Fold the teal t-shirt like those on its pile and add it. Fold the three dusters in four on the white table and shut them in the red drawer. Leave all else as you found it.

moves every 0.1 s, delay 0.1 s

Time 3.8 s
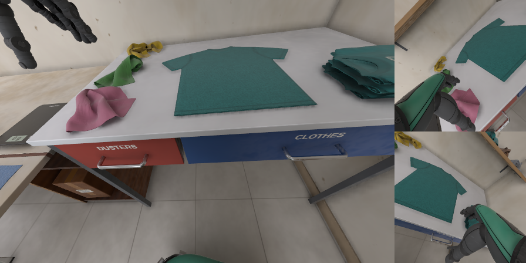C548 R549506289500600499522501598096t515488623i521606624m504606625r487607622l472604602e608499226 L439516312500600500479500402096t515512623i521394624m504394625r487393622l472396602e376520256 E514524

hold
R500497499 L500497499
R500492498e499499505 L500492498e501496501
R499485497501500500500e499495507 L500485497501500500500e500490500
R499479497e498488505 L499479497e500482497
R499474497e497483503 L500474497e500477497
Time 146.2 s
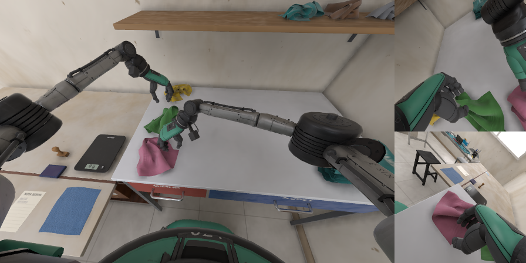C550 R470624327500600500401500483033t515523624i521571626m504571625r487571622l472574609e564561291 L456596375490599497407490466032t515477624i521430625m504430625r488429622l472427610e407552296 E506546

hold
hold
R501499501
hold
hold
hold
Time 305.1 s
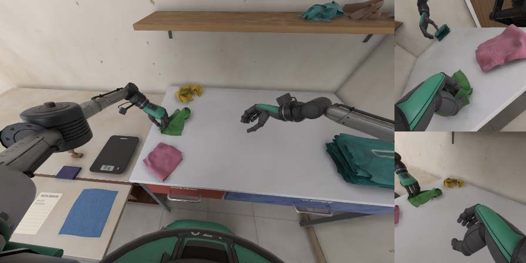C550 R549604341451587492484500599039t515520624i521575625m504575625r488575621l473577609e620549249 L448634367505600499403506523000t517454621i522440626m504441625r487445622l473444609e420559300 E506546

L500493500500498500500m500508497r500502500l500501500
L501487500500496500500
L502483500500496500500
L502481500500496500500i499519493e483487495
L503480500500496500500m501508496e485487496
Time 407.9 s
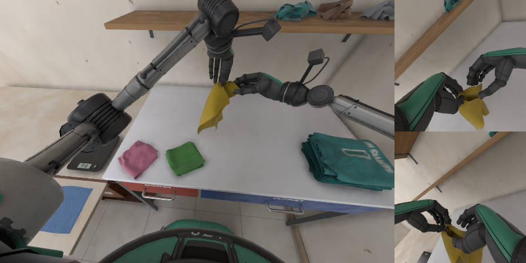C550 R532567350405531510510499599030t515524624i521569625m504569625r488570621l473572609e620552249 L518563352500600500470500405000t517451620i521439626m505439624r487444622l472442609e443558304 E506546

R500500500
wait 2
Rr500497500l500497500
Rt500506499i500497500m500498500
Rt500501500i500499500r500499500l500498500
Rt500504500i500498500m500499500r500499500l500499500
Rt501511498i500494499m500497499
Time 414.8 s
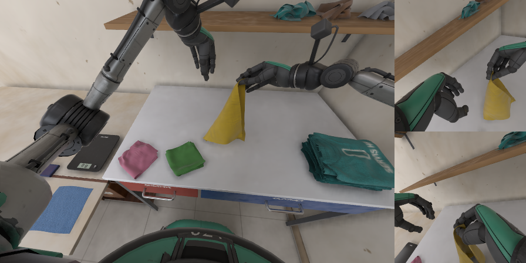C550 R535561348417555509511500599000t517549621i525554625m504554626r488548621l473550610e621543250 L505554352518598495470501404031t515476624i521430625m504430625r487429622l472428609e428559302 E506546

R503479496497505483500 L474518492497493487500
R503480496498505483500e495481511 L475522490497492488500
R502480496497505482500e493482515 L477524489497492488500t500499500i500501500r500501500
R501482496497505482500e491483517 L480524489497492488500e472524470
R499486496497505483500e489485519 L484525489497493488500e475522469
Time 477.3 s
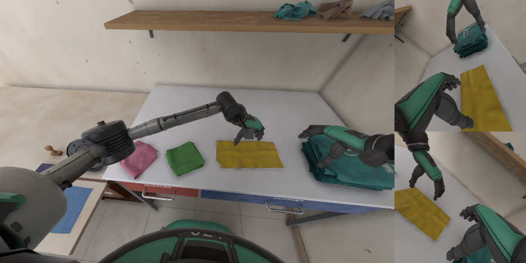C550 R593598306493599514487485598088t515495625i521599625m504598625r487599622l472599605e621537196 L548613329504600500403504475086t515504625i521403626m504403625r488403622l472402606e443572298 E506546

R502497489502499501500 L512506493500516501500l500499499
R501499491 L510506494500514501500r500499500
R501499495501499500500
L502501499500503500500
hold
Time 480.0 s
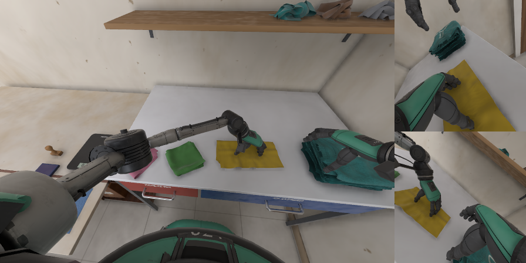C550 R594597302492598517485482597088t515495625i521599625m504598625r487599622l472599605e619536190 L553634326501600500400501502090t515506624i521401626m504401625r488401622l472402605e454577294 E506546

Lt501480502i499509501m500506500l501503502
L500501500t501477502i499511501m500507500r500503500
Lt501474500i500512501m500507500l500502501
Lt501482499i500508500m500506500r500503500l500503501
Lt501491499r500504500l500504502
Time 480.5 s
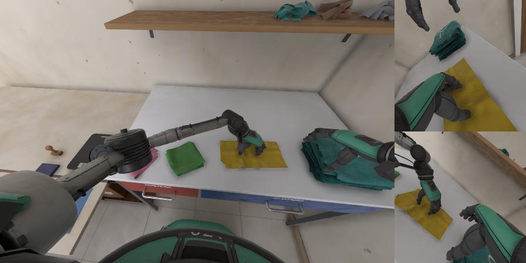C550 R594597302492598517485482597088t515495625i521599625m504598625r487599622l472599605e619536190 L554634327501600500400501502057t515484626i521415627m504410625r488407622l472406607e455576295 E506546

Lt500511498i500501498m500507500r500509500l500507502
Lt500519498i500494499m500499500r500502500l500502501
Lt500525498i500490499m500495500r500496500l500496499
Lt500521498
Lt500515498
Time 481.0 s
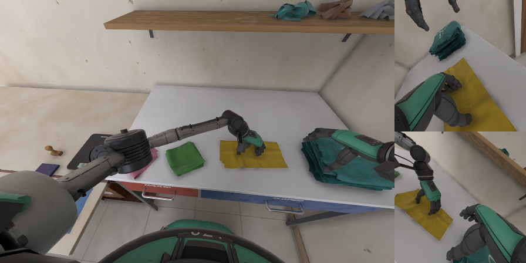C550 R594597302492598517485482597088t515495625i521599625m504598625r487599622l472599605e619536190 L554634326501600500400501502072t515498624i521411626m504411625r488410622l473410609e454577294 E506546

Lt500504499i500501500m500499500r500501500l500499500
Lt500494501i500501500m500501500r500506500l500503501
Lt500483502i500505500m500503500r500507500l500505501
Lt501476502i500509500m500506500
Lt501476500i500510500m500507499r500503500l500503500
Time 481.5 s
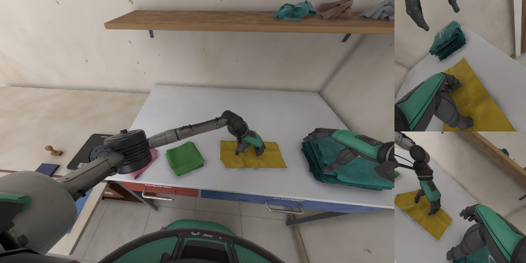C550 R594597302492598517485482597088t515495625i521599625m504598625r487599622l472599605e619536190 L553634326501600500400501502072t515499624i521412625m504411625r488414622l473412609e454577294 E506546

Lt501484500i500507500m500506500r500504500l500504500
Lt500506500i500496500m500498501r500498500l500497500
Lt500514500m500496501
Lt500516499
Lt500512499
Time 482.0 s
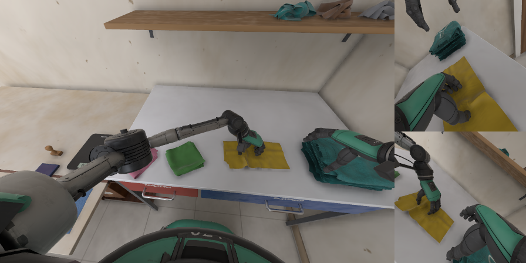C550 R594597302492598517485482597088t515495625i521599625m504598625r487599622l472599605e619536190 L554634326501600500400501502061t515491625i521414626m504414626r488414622l473411609e454577294 E506546

Lt500503500i500501500m500502500r500502500
Lt500494501i500502500m500501500r500506500l500506500
Lt501485500i500506500m500503500
Lt501477499i500509500m500505500
Lt502476497i500510499m500506499r500502500l500502500
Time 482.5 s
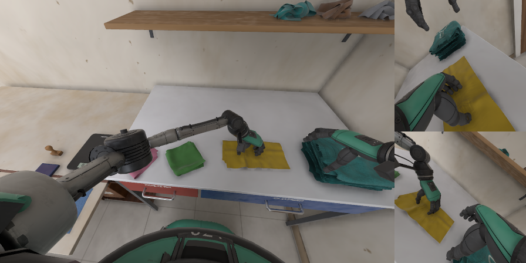C550 R594597302492598517485482597088t515495625i521599625m504598625r487599622l472599605e619536190 L553634326501600500400501502058t515489624i521418626m504416625r488418622l473417609e454577295 E506546

L500502500500500499500t501480497i500511499m500509499r500506500l500506500
Lt501492498m500508499r500509500l500509500
Lt500500501m500507500r500510500l500509500
Lt499504501m500505500r500508500l500507500
Lt499504501m500503500r500504500
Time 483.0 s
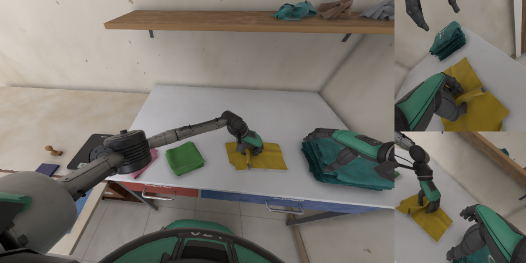C550 R594597302492598517485482597088t515495625i521599625m504598625r487599622l472599605e619536190 L554634326502600500400502502027t516470622i521430625m504427624r488429622l473426609e454577294 E506546

Lt499507501i500497500m500499500r500498500l500498500
Lt499512502i500493501m500494501r500491500l500492500
Lt500514502i500491501m500493501r500490500l500490500
Lt500513502
Lt500511501m500497500
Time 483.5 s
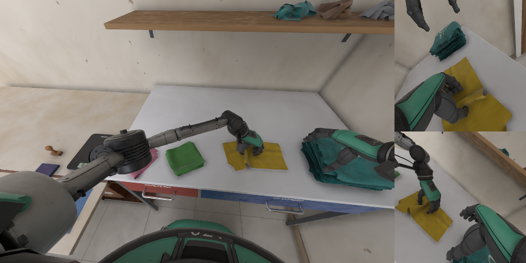C550 R594597302492598517485482597088t515495625i521599625m504598625r487599622l472599605e619536190 L554634326502600500400502502042t515480624i521423625m504422625r488422622l473420609e454577294 E506546

Lt500509500
Lt501508500r500499500
hold
hold
Lt500501500r500503500l500503500
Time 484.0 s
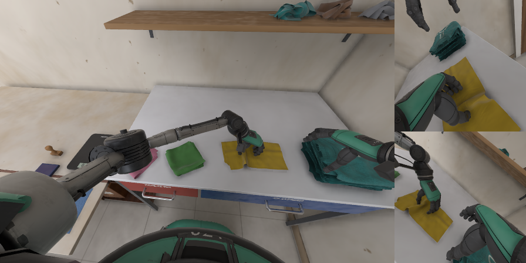C550 R594597302492598517485482597088t515495625i521599625m504598625r487599622l472599605e619536190 L554634326502600500400502502053t515489624i521421625m504420625r488420622l473419609e454577294 E506546

Lt501492500i500504500m500502500r500506500l500506500
Lt501483498i500508499m500504499
Lt502475496i500512498m500506499
Lt502473494i500513498m500508499r500504500l500503500
Lt501484496m500508499r500506500l500505500
Lt500495500m500507500r500507500l500507500
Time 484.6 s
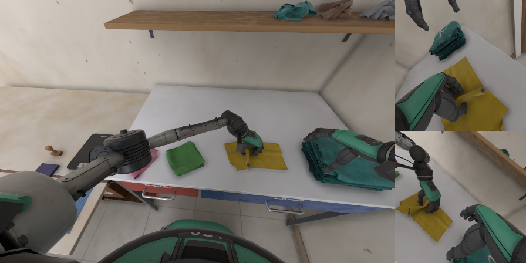C550 R594597302492598517485482597088t515495625i521599625m504598625r487599622l472599605e619536189 L553634326502600500400502502021t516466621i521433624m504426624r488427622l473425609e454577294 E506546

Lt499504502i500502500m500505500r500507500l500507500
Lt499505502l500505500
L499500500500500499500t499507502i500498501m500501500r500501500l500501500
Lt499510503i500495502m500500501r500498500l500498500
Lt499510503
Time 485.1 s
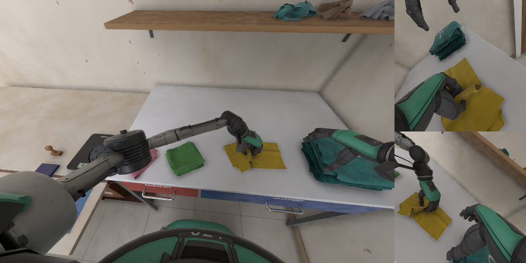C550 R594597302492598517485482597088t515495625i521599625m504598625r487599622l472599605e619536189 L553634326502600500400502502014t516465622i521438624m504433624r488435622l472433609e454577294 E506546

L500500500t500504502i500499501m500502501r500501500l500501500
Lt501497500i500502500m500501500r500504500l500504500
Lt502487497i500508498m500503499r500505500l500505500
Lt503477492i500512496m500506498r500504500l500504500
Lt503474489i500514495m500507497
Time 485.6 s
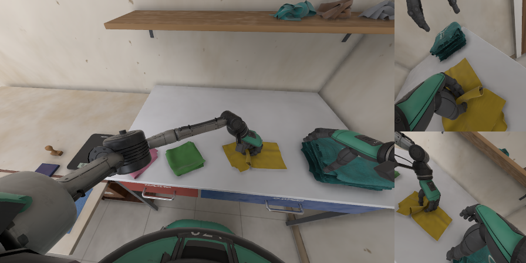C550 R594597302492598517485482597088t515495625i521599625m504598625r487599622l472599605e619536190 L553634326503600500400503502016t515466623i521437625m504434625r488437622l472435609e453577294 E506546

Lm500506498r500502500l500502500
L500499500500500499500i499511497m500504499r500502500l500502500
Lt502484492
L500499500t502483492i499512496m500504499r500502500l500502500
L500499500i500513495m500504499r500502500l500502500
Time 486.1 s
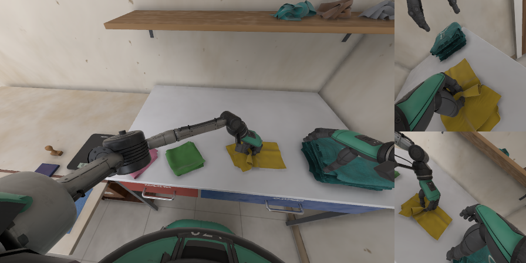C550 R594597302492598517485482597088t515495625i521599625m504598625r487599622l472599605e619536190 L553634326504600500400504502000t516455620i520441624m504441623r488441622l472439609e453577294 E506546

Lt502482492i500514495m500505499r500503500l500502500
Ll500502500
Lt502482491
Lt502481491i499516494m501505498r500502500l500502500
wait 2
Lt502481490i500517494m500506498
hold
Lt502480490l500501500
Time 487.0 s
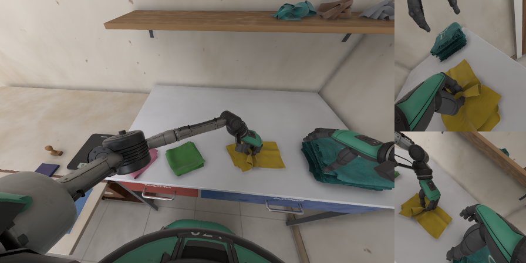C550 R594597302492598517485482597088t515495625i521599625m504598625r487599622l472599605e619536189 L553634326504600500400504502000t516454621i521441625m504442624r488445622l472443609e453577294 E506546

Lm500506498r500501500
hold
Lt501479490i498518494l501501500
Lr500501500
Lt501484493i498515495m501504499l500501500
L499501500t500489495i498513495m501503499r500502500l500502500
L499502500500500501500t500491496i498511496r500501500l500501500
L499503500500500502500t499498500i499507498m500501500r500498500l500498500
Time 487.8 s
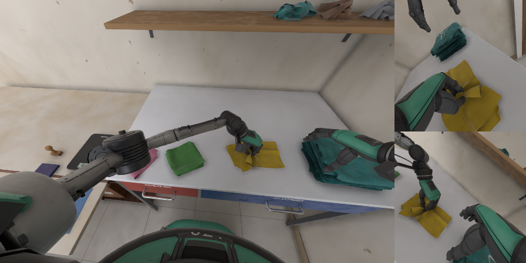C550 R594597302492598517485482597088t515495625i521599625m504598625r487599622l472599605e619536190 L553634326504600500400504502000t517455622i521441626m504444624r488447622l472446610e453577294 E506546

Lt498509502i500500499m500496501r500493499l500495500
L499502500t498510503m500498501r500495500l500494500
L498502500500500501500t498515502i500495499m500493500r500492500l500494500
L497501500i500497500m500496500r500497500
L496502500t500513500i500495500m500492500r500494500l500494500
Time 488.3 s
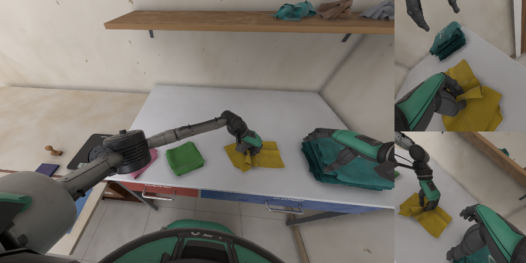C550 R594597302492598517485482597088t515495625i521599625m504598625r487599622l472599605e619536190 L553634326502600500400502502010t515465624i521439625m504440625r488440622l472439609e454577294 E506546

L496502500t500509501i500499501m500498501r500498500l500497500
L496502500500500501500t500513500i500495500m500495500r500494500l500493500
L496502500t500509500i500497500m500498500r500498500l500497500
L496502501t501511500i500493500m500493500r500494500l500494500
L496502501i500494500r500496500l500497500
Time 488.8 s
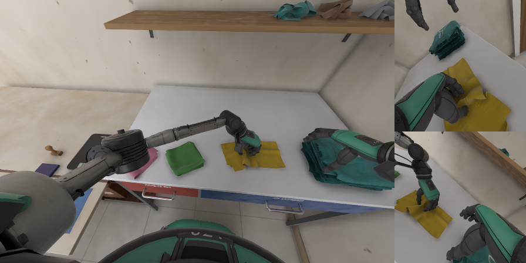C550 R594597302492598517485482597088t515495625i521599625m504598625r487599622l472599605e619536190 L551634326501600500400501502029t514478624i521434625m504434625r488434622l472432610e452577295 E506546

L496501500t501509500i500491500m500492500r500494500l500495500
L496501500m500493500l500496500
L496502500500500501500t500507500i500492500m500492500r500495500l500495500
L496501500t500506500i500493500m500492500r500495500l500495500
L496501500t500505501i499493500m499493501l500496500
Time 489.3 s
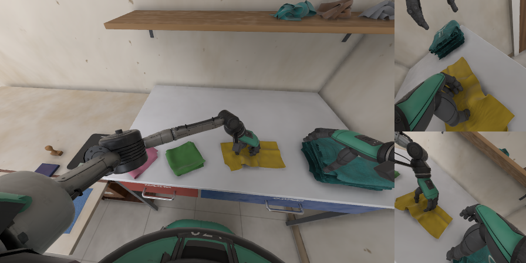C550 R594597302492598517485482597088t515495625i521599625m504598625r487599622l472599605e619536190 L550634326500600500400500502047t515486624i521424625m504424625r488426622l472425610e451577295 E506546

L496501500t500505500i499494500m499493500r500499500l500499500
L497501500t500500501i500498500m500498500
L496501500t500497500i501502500m500501500r500497500l500497500
L496501500l500496500
L496501501t500499500i500501500r500496500l500495500
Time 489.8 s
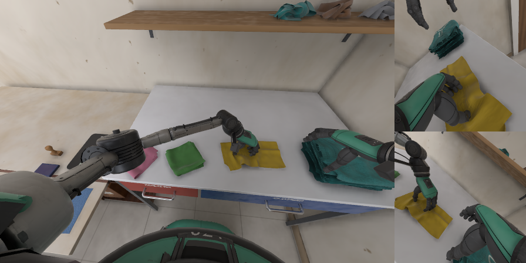C550 R594597302492598517485482597088t515495625i521599625m504598625r487599622l472599605e619536190 L548634326500600500400500502053t515487624i521419625m504419625r488423622l472421610e449577295 E506546

L496501501t500503500i500497500m500497500r500495500l500495500
L496501500t500501500i500499500m500499500r500498500l500497500
L496501500t500507500i500495500m501494500r500494500l501498500
L497501500t500503501i500500501m501498501r500499500l501497500
Lt500509501i500495501m501493501r500495500l500495499
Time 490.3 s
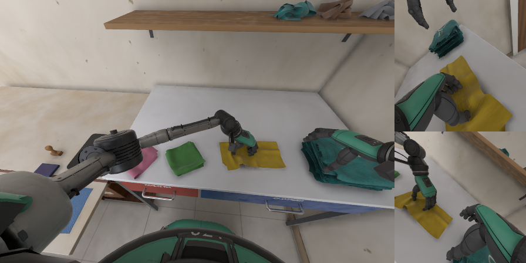C550 R594597302492598517485482597088t515495625i521599625m504598625r487599622l472599605e619536190 L546634327500600500400500502057t515488624i521417625m504416625r487416622l472415610e448577295 E506546

L499501500t500510500i500494500m500492501r500495500l500498500
L499502500t500511499i500493499m500492500l500497499
Lt500509499i500497499m500494500r500498500
Li499500500
hold
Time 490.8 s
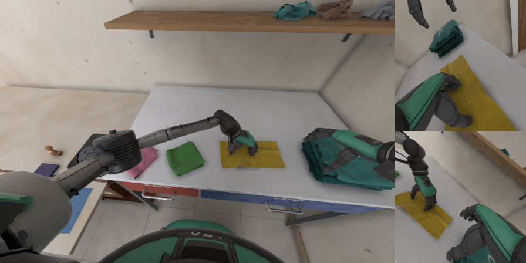C550 R594597302492598517485482597088t515495625i521599625m504598625r487599622l472599605e619536190 L546634327500600500400500502073t515499624i521410625m505411625r487411622l473411609e447578295 E506546

L500501500t500495500i500503500m499500500r500505500l500503500
Lt501489500i500505500m499503500r500506500l500504500
Lt501484500i500507500m500504500l499503500
Li500506500m500505500r500503500l499501499
Lt500493500i500505500m500505500r500505500l499501498
Lt500498500m500505500r500506500l499502498
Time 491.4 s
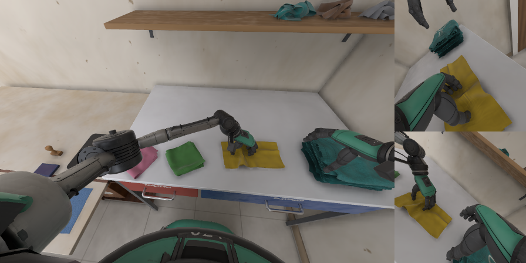C550 R594597302492598517485482597088t515495625i521599625m504598625r487599622l472599605e619536190 L546634327500600500400500502057t516487624i521417625m504414625r487417622l473419611e447578295 E506546

Li500503500m500504500r500506500l499503498
Lm500503500r500504500l499503499
Li500502500r500503500
L500501500
L500497500t500502500i500499500m500499500r500498500l500497501
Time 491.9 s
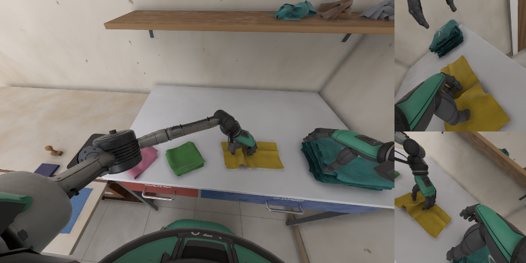C550 R594597302492598517485482597088t515495625i521599625m504598625r487599622l472599605e619536190 L546634327500600500400500502051t516486624i521421625m504419625r487425622l472423609e447577295 E506546

L501492500i500498500r500495500l500495500
L502489500t499508500i500492500m500493500r500488500l500488500
L502489500t500502500i500497500m500499500r500494500l501495499
L503492500t500506500i500494500m500495500r500492500l501493499
L505495500t500501500i500499500m500499500r500498500l500499500
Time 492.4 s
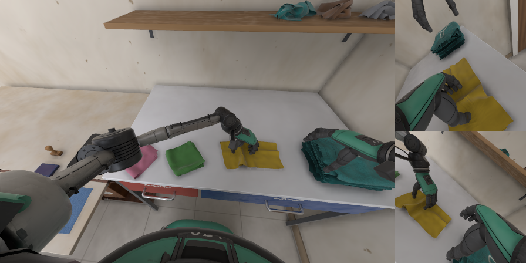C550 R594597302492598517485482597088t515495625i521599625m504598625r487599622l472599605e619536189 L546630327500600500400500502060t515491624i521416625m504415625r487416622l473414610e447576295 E506546

L508497500t500507500i500493500m500493500r500493500l500494499
L509497501500501500500t500501500i500499500m500499500r500499500l500499500
L510497501t500506500i500494500m500494500r500494500l500495498
L510498501t500502500i500499500m500499500r500499500l500498499
L510499500t500507500i500493500m500493500r500493499l500494498
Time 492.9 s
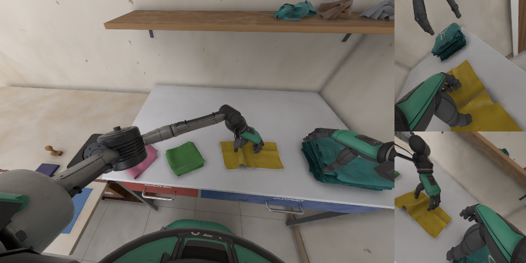C550 R594597302492598517485482597088t515495625i521599625m504598625r487599622l472599605e619536189 L550629327500600500400500503072t515496624i521410625m504409625r487409622l472408608e451575296 E506546

L509499501t500502500i500499500m500499500r500499499l500499500
L509500501t500506500i500494500m500494500r500494500l500495498
L508503501t500502500i500498500m500498500r500498500l500498499
L507505500t500507500i500493500m500493500r500493500l500494497
L505507500t500510499i500493500m500490501r500493500l500493496
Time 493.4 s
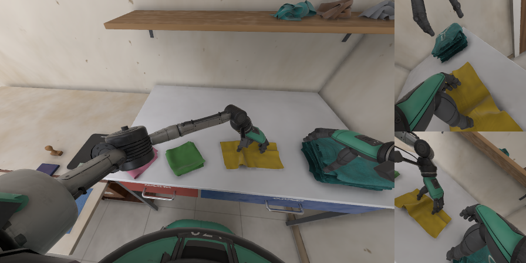C550 R594597302492598517485482597088t515495625i521599625m504598625r487599622l472599605e619536189 L555629327500600500400500503084t515503624i521404625m504404625r487403622l472403606e456575295 E506546

L503507500m500491500r500493500
L501508500i500496499r500494500
L500508500i500497499
L500507500
L500505500
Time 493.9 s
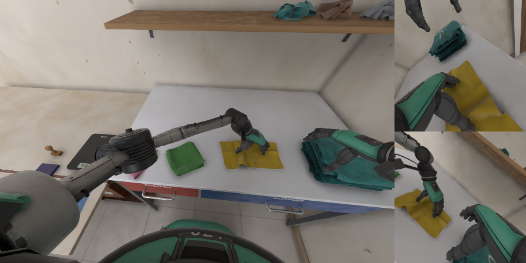C550 R594597302492598517485482597088t515495625i521599625m504598625r487599622l472599605e619536189 L556633327500600500400500503096t515512623i521395624m504394625r487393622l472396602e458576294 E506546

L500504500
hold
hold
Lm500499501
Lt500498501i500502501m500502501r500502500l500501501
Lt500497501m500503501
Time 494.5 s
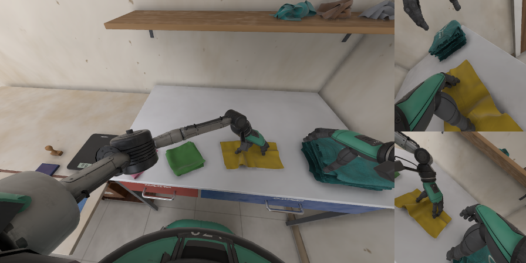C550 R594597302492598517485482597088t515495625i521599625m504598625r487599622l472599605e619536190 L556634328501600500400501503096t515512623i521394624m504394625r487393622l472396602e458576294 E506546

Lt500495501i500504501m500505500r500504500l500503502
Lt500489503i500502501m500502501r500504500l500503502
Lt501480503i500507502m500505501r500505500l500504502
Lt501480503i500507502m500505501r500504500
Lt501486501i500505501
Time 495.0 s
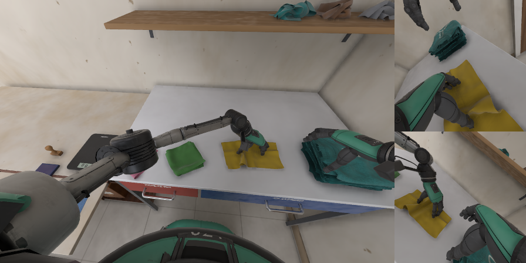C550 R594597302492598517485482597088t515495625i521599625m504598625r487599622l472599605e619536190 L556634328500600500400500503087t515501626i521401626m504397626r487400622l472401605e458576294 E506546

Lt500496500i500501500m500502500
Lt500501499i500498499r500501500l500501501
Lt500499500i500499500m500501500r500502500
Lt500500499l500502501
Lt500495500i500503501m500502500r500502500
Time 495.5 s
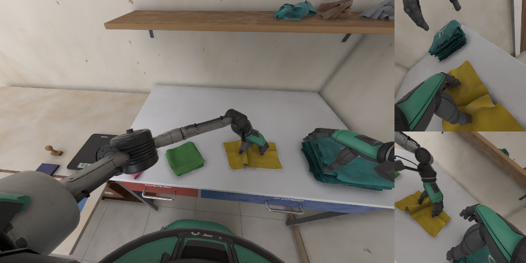C550 R594597302492598517485482597088t515495625i521599625m504598625r487599622l472599605e619536190 L556634328500600500400500503080t515496626i521402627m504400626r487403622l472403606e459576294 E506546

Lt501489500i500506501m500504500
Lt501481499i500511501m500507500r500502500l500501500
Lt501480499i500511501m500507500r500502500
Lt501479497i500512499m500508500r500505500l500502501
Lt501487497i500512498m500510499r500509500l499505501
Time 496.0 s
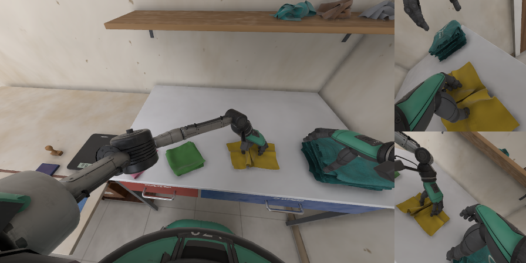C550 R594597302492598517485482597088t515495625i521599625m504598625r487599622l472599605e619536190 L556634328500600500400500503054t515478625i521412628m504407626r487405622l473408608e459576294 E506546

Lt500497498m500509499r500512500l499509501
Lt500503500i500506498m500508499r500513500l500511501
Lt500503501i500505499m500507500r500512500l500510500
Lt500505501i500501499m500503500r500504500l500503500
Lt499514502i500494501m500496501r500494500l500494500
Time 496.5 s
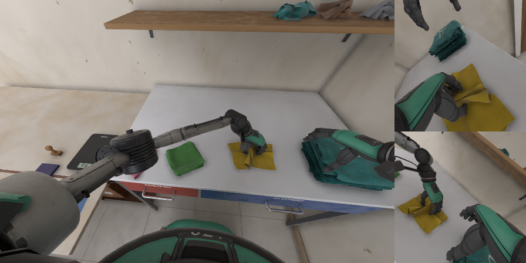C550 R594597302492598517485482597088t515495625i521599625m504598625r487599622l472599605e619536190 L556634327501600500400501503036t516472623i521423625m504420625r487423622l472421609e458576294 E506546

Lt499522502i500488501m500491501r500488500l500490500
Lt499521501i500488501m500491501r500489500l500490499
Lt500518499i500491499m500493500
Lt501513499i500498500
Lt501509499m500496500
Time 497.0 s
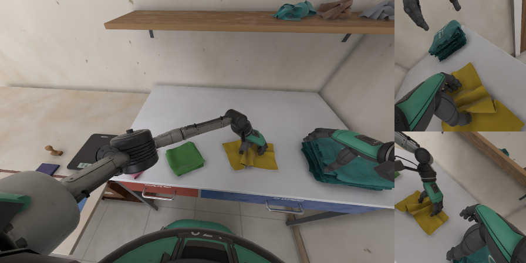C550 R594597302492598517485482597088t515495625i521599625m504598625r487599622l472599605e619536190 L556634328500600500400500503071t514496624i521410625m504411625r487411622l472409609e459576294 E506546

Lt501504499i500501500
Lt500495501i500501500m500500501r500504500l500503501
Lt500482501i500506500m500505500r500505500l500504501
Lt501470499i500512500m500508500
Lt502467496i500515499m500509499
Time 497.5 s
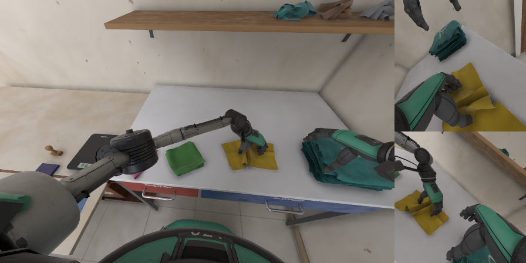C550 R594597302492598517485482597088t515495625i521599625m504598625r487599622l472599605e619536190 L556634328500600500400500503066t515494625i521413626m504412625r487414622l472412609e458576294 E506546

Lt502475496i500514499m500510499r500505500l500505500
Lt500490498i500511499m500511500r500511500l500511500
Lt499501500m500509500r500514500l500514500
Lt499505501i500503499r500510500l500507500
Lt499511502i500496500m500497500r500499500l500499500
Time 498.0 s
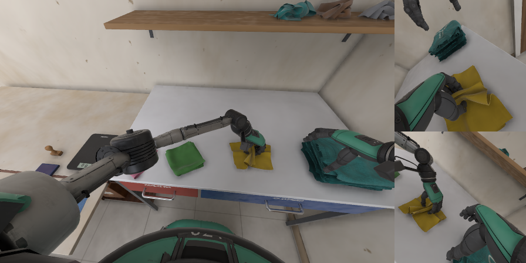C550 R594597302492598517485482597088t515495625i521599625m504598625r487599622l472599605e619536190 L556634327500600500400500503024t516467622i521430625m504428624r487427622l472426610e458576294 E506546

Lt499518503i500488501m500490501r500489500l500490500
Lt499520502i500486501m500488501r500488500l500488499
Lt500518501i500488501m500489501r500491500
Lt500514500i500492500m500492500
Lt501510500
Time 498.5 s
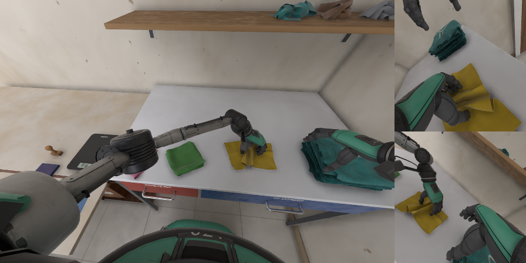C550 R594597302492598517485482597088t515495625i521599625m504598625r487599622l472599605e619536190 L556634328500600500400500503058t514489624i521416625m504416625r487416622l472414609e459576294 E506546

hold
Lt501500500m500499501r500503500l500503500
Lt501488500i500505500m500502500
Lt501475498i500511500m500506500r500503500
Lt502466495i500517499m500509499
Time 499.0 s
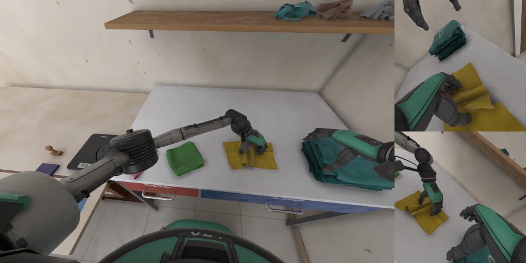C550 R594597302492598517485482597088t515495625i521599625m504598625r487599622l472599605e619536190 L556634328500600500400500503061t515491624i521415625m504414625r487418622l472416609e459576294 E506546

Lt502472494i500515498m500510499r500504500l500504500
Lt501487497i500511498m500509499r500509500l500509500
Lt499501501i500506500m500507500r500511500l500511500
Lt499507503i500502501r500510500l500509500
Lt499508503i500500501m500503501r500507500l500506500
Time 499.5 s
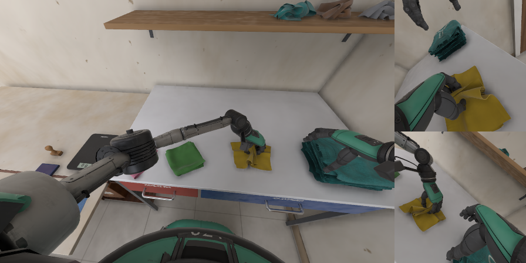C550 R594597302492598517485482597088t515495625i521599625m504598625r487599622l472599605e619536190 L556634327500600500400500503018t516463621i521432624m504428624r487428622l472427609e458576294 E506546

Lt499506502r500505500l500505500
Lt500504502m500502501
Lt500504501r500502500
Lr500502500l500502500
hold
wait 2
